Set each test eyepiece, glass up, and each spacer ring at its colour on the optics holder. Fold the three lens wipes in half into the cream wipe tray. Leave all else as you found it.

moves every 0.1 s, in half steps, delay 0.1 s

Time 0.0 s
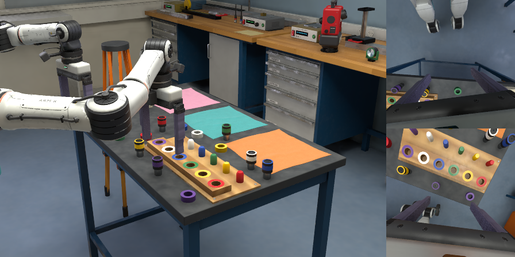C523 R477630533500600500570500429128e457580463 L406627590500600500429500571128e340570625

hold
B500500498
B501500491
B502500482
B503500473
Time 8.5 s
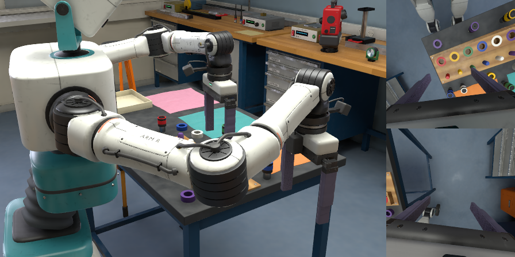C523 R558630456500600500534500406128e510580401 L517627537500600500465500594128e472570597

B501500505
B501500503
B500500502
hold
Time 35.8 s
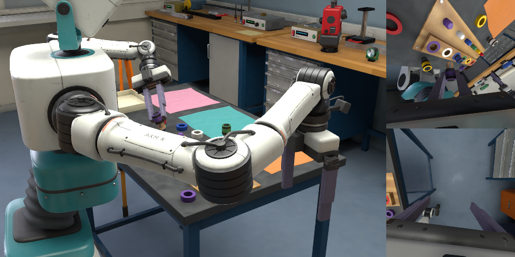C523 R559630458500600500535500406128e512580402 L470631588517566427595468494030e384580633

L498510521493476525500
L498512521493476525500
L498512521493476523500
L498514520492480521500
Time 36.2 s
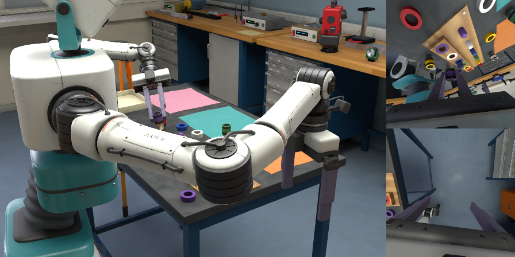C523 R559630458500600500535500406128e512580402 L470633592518565426598485511030e384580633

L499518515493482519500
L499522511497486516500
L499522509499492511500
L499520504499496504500
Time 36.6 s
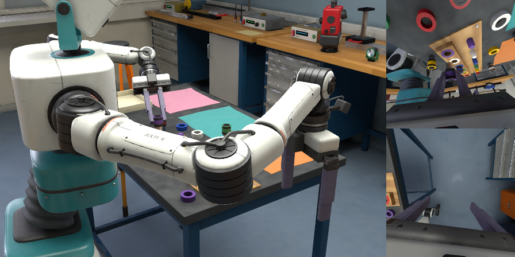C523 R559630458500600500535500406128e512580402 L470638595518565426597500524030e384581634

L501518502
L500514500
L500510500
hold
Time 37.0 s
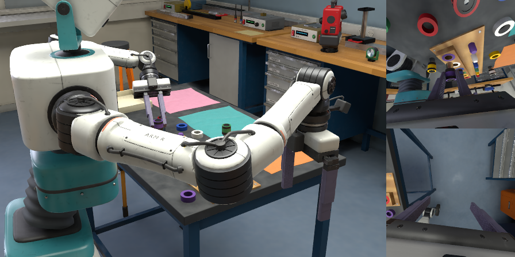C523 R559630458500600500535500406128e512580402 L470641595519564426597500524030e385581634

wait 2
L500500500
L500504500
L499506498
L499508498
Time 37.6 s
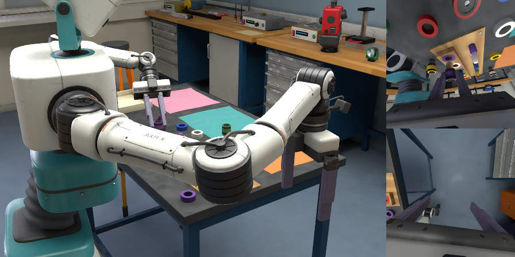C523 R559630458500600500535500406128e512580402 L470642595519565426597500524030e385581634

L500508500
L500506500
L500506500
L500508500
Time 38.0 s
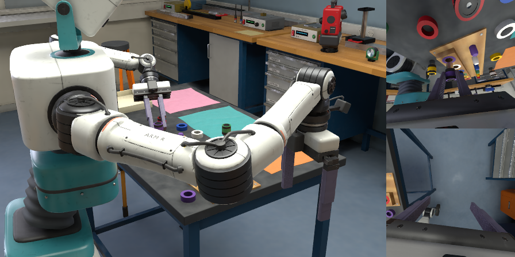C523 R559630458500600500535500406128e512580402 L470644595519565426597500524030e385581634

L500510500
L500510500
L500508500
L499508498
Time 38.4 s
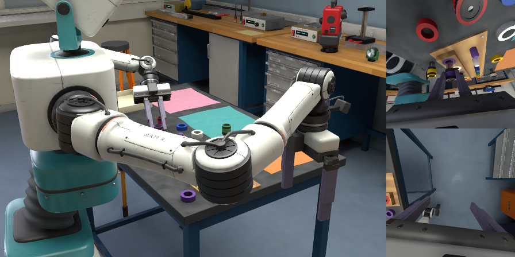C523 R559630458500600500535500406128e512580402 L470646595519564426597500524030e386582634

L497508499
L500508500
L501508502
L500510500
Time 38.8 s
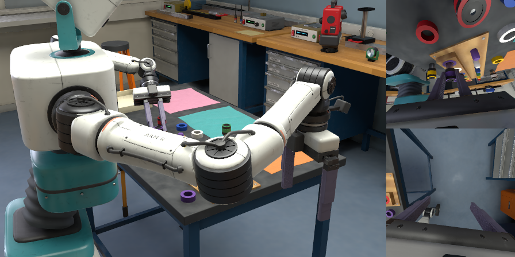C523 R559630458500600500535500406128e512580402 L470647595519565426597500524030e386582634

L500510500
L500508500
L500508500
L500508500
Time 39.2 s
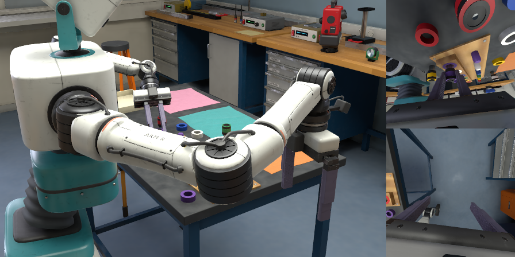C523 R559630458500600500535500406128e512580402 L470650595519565426597500524030e387583634

L500510500
L500510500
L500508500
L500508500
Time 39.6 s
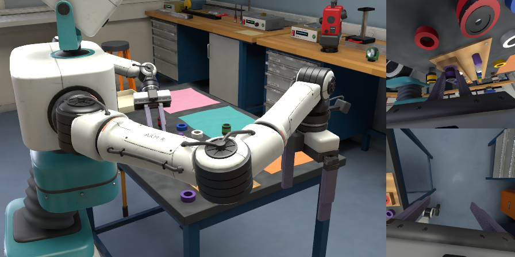C523 R559630458500600500535500406128e512580402 L470651595519564426597500524030e387583634

L500510500
L500500500
hold
hold
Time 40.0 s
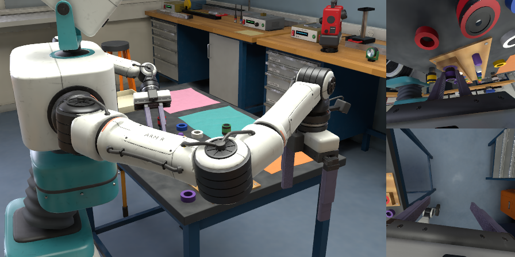C523 R559630458500600500535500406128e512580402 L470651595519565426597500524030e387583634

hold
hold
hold
L500500500500500500521
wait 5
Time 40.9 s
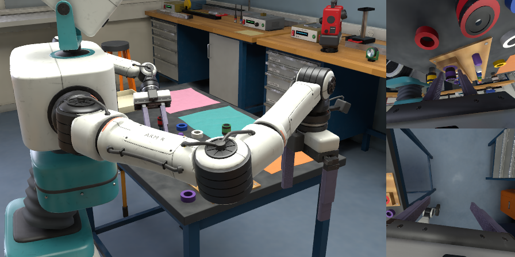C523 R559630458500600500535500406128e512580402 L470651595519565426597500524051e387583634

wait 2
L501496502
L499492504
L498486507
L497482509
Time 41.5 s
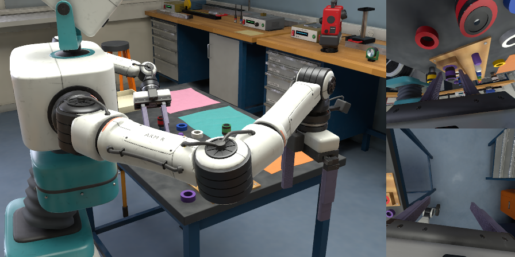C523 R559630458500600500535500406128e512580402 L469650596519565426597500524051e386583634

L497478511
L498476513
L496474514
L497474516500502500503
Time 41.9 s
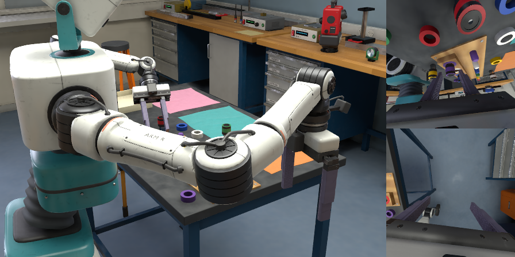C523 R559630458500600500535500406128e512580402 L469645599519565426597500524051e385581634

L497476518506508498500
L498478520513516496500
L496478520520520496500
L496480520522522495500
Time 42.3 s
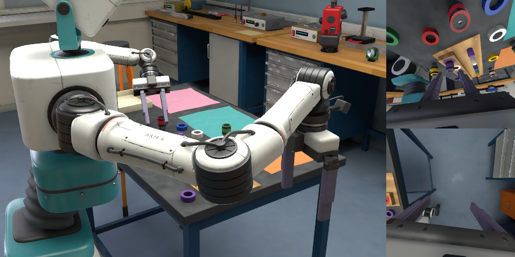C523 R559630458500600500535500406128e512580402 L468640603514569429599496516051e386581634

L498480521522524495500
L499480523522524495500
L499480523521524493500
L499480523521524493500
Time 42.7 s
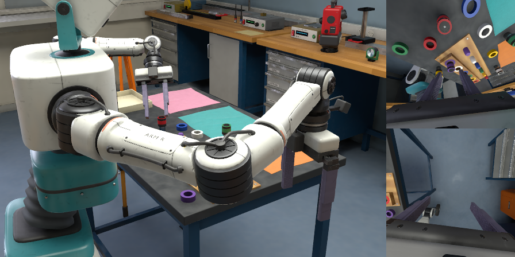C523 R559630458500600500535500406128e512580402 L468636607506579439600492500054e389581635

L502482525522522495500
L503484528523522495500
L502488531523524493500
L502490531521524493503
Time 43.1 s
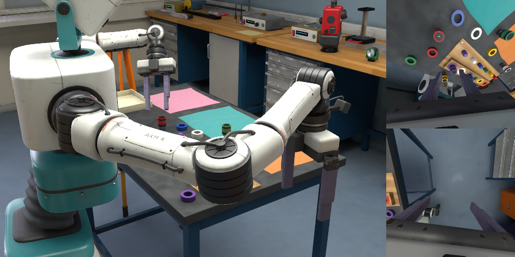C523 R559630458500600500535500406128e512580402 L468631614500589454597489478054e394581635

L502492533522522495500
L503496535522522495500
L501500537522524495500
L501502537522522495500
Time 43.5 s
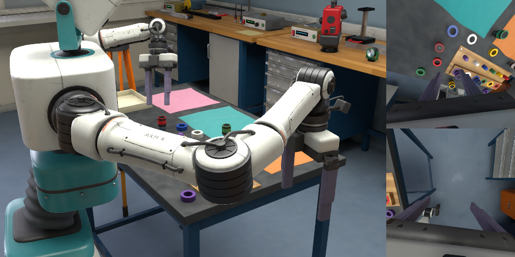C523 R559630458500600500535500406128e512580402 L468630620497595468592490462057e396580636

L503504537521522493500
L503506537521524493500
L503508535523524495500
L503512535523522495500
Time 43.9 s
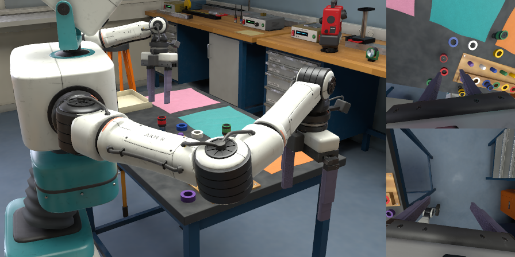C523 R559630458500600500535500406128e512580402 L468631630497599486582494443057e397580636

L503518528517518494500
L501522523513514496500
L501526516508508498500
L501528508504502499503
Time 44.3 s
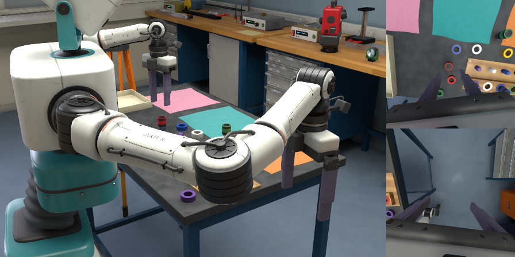C523 R559630458500600500535500406128e512580402 L469635635500600499573500432057e395581636

L501528504
L500522500500500500500
L500516500
L500512500
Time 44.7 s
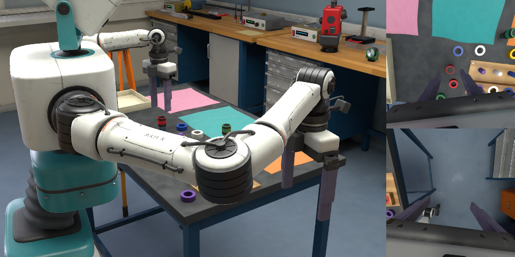C523 R559630458500600500535500406128e512580402 L469641636500600500573500432060e394581635

hold
hold
hold
L500508500
L500520500
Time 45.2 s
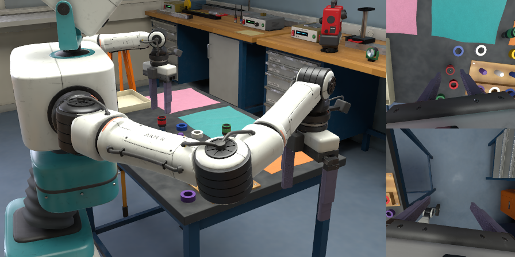C523 R559630458500600500535500406128e512580402 L469642636500600500573500432060e394581635

L501532502
L501542502
L501546502
L499544503
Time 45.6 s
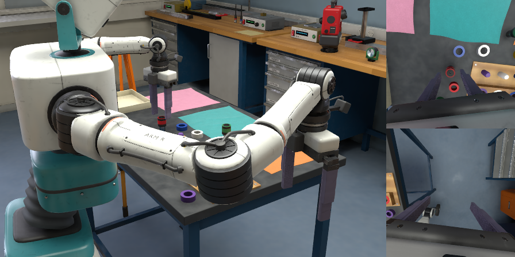C523 R559630458500600500535500406128e512580402 L469650636499600500573500432060e394583635

L499534503
L501522502
L500512500
hold
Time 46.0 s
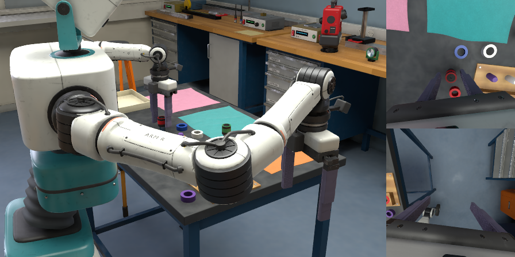C523 R559630458500600500535500406128e512580402 L469656637500600500573500432060e394584635

hold
hold
L500498500500500500494
hold
hold
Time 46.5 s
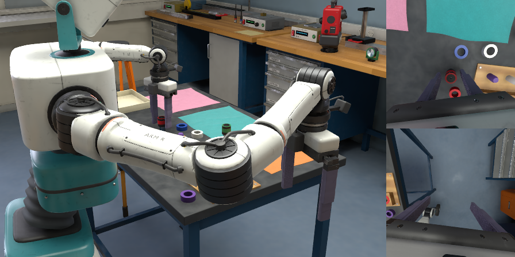C523 R559630458500600500535500406128e512580402 L469656637500600500573500432054e394584635

L500500500500500500494
hold
L500500500500500500494
hold
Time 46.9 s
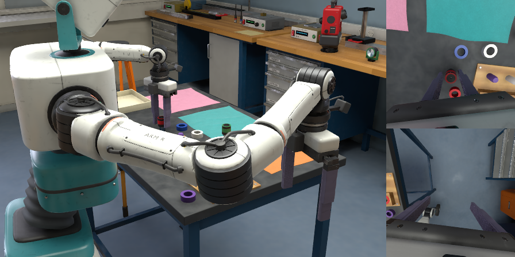C523 R559630458500600500535500406128e512580402 L469656637500600500573500432042e394584635

L500500500500500500494
hold
L500500500500500500494
hold
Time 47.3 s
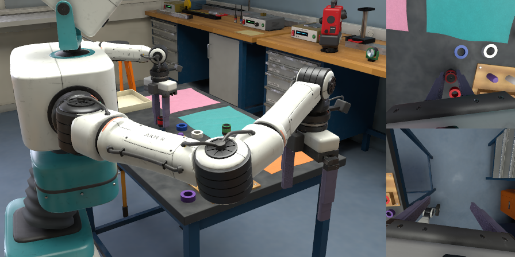C523 R559630458500600500535500406128e512580402 L469656637500600500573500432031e394584635

L500502500500500500494
hold
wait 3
L500490500
L500476500
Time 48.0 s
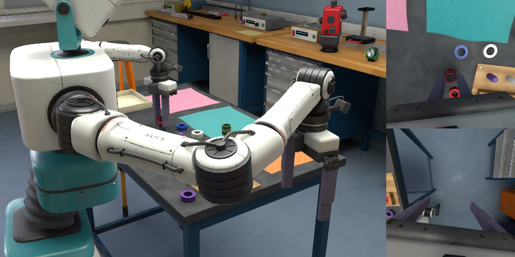C523 R559630458500600500535500406128e512580402 L469656637500600500573500432031e394584635

L501458502
L500444500
L502430499
L501422497e508482504
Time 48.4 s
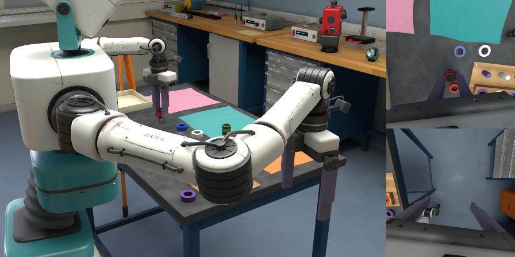C523 R559630458500600500535500406128e512580402 L469644637500600500573500432031e394582635

L506426486
L513436469
L521460447
L526484431
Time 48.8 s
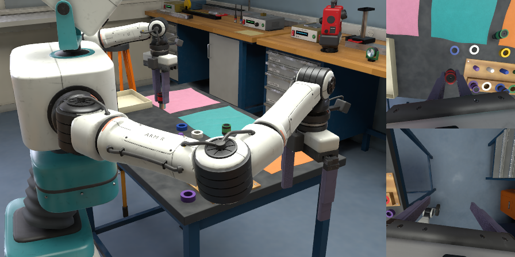C523 R559630458500600500535500406128e512580402 L472630630500600500573500432031e399580636

L530496423
L532500423
L530500423
L530500423
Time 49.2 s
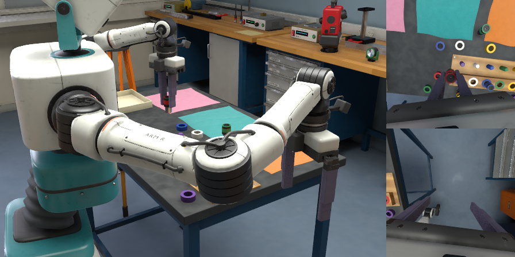C523 R559630458500600500535500406128e512580402 L479630613500600500573500432031e410581636

L530500423
L531500425
L531500425e563496486
L530500423
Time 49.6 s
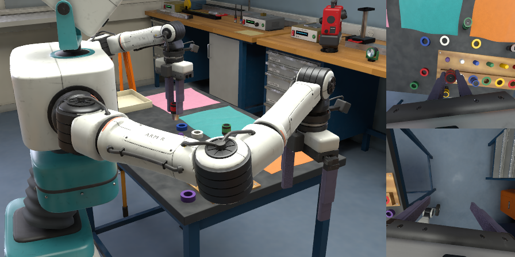C523 R559630458500600500535500406128e512580402 L486630596500600500573500432031e423581634

L530498423
L530500423e565490475
L530500423e563478474
L530500423
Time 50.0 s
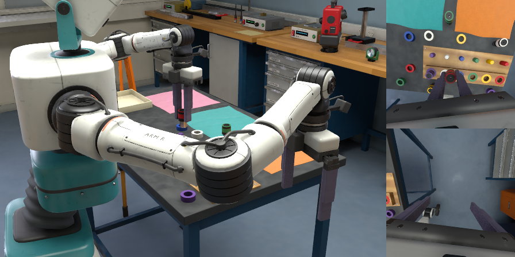C523 R559630458500600500535500406128e512579402 L492630579500600500573501432031e438579628

L528500424
L531498425
L531500425
L530500423
